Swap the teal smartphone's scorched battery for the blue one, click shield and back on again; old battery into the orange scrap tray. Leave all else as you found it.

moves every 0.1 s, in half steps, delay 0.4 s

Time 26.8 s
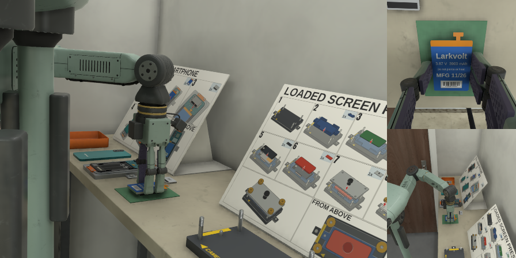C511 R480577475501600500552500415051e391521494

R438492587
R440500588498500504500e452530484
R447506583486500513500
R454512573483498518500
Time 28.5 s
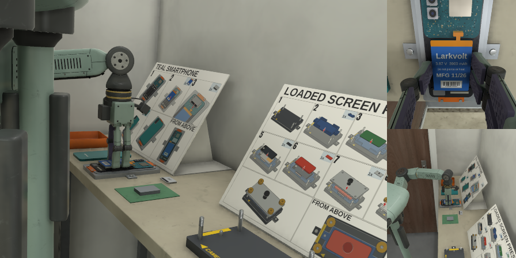C511 R457576511500600500552500415051e370529488

R500506500
R500504500
hold
R500502500
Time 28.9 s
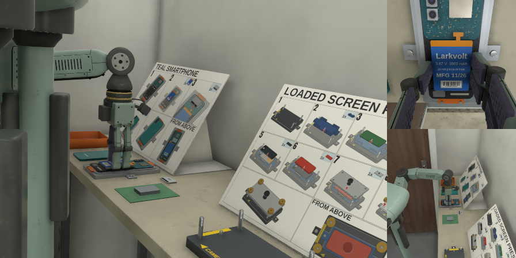C511 R457577511500600500552500415051e370530489

hold
hold
R500502500500500500510
R500502500500500500509
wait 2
R501492498
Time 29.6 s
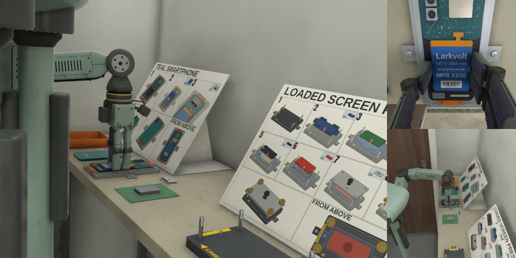C511 R457578511500600500552500415051e370530489

R501474498504500497500
R513458493508500493500
R533454486515502485500
R554462479520502479488
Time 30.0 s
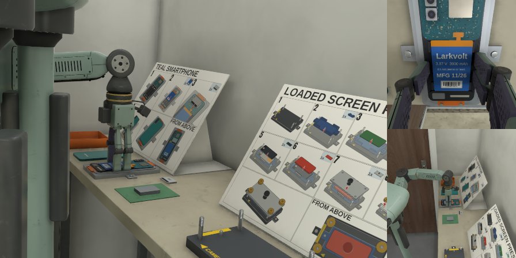C511 R457578511500600500552500415061e370530489

R568476475522502476500
R579488472518502478500e525500513
R587498469512502486500e548500525
R591502469506502489500
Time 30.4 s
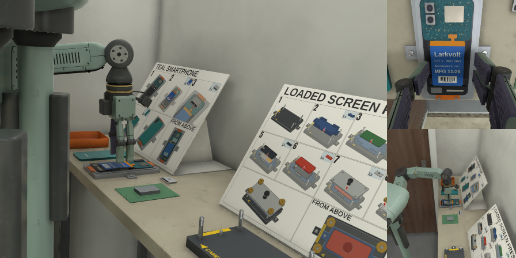C511 R461570509508599507552502414060e370526488

R582504474505502491500
R563504479504502493500
R547506484
R527506492
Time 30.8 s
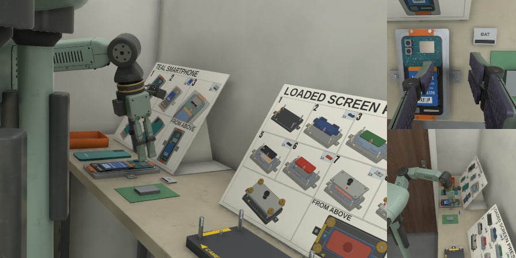C511 R478568503520596518551506414049e378526492

R511502497499500497500
hold
hold
hold
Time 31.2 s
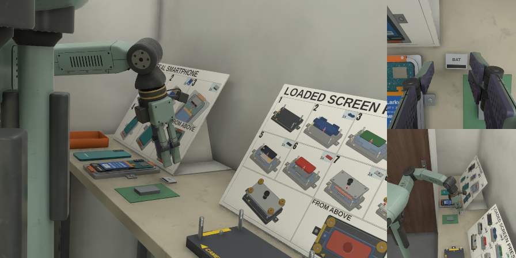C511 R490569498524595520551506414049e387524494

R502512501493500510500
R503524504486500518500
R504530505481500524500
R503530504480500525500
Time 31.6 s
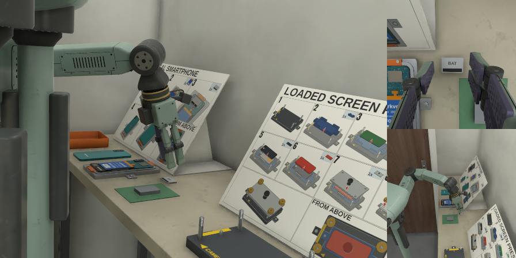C511 R491569498525595520551505414049e387525494

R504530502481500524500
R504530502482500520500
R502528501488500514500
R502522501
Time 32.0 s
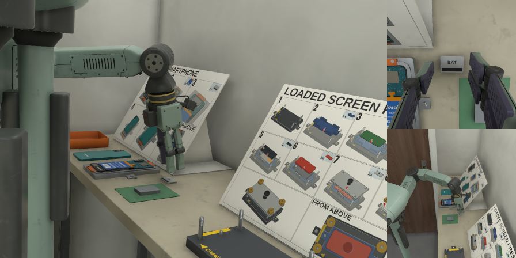C511 R491573499513599510550502414049e395525497

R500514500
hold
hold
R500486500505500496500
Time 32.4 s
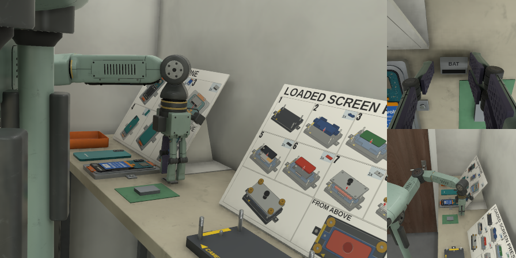C511 R492579499500600499550500413049e402527498

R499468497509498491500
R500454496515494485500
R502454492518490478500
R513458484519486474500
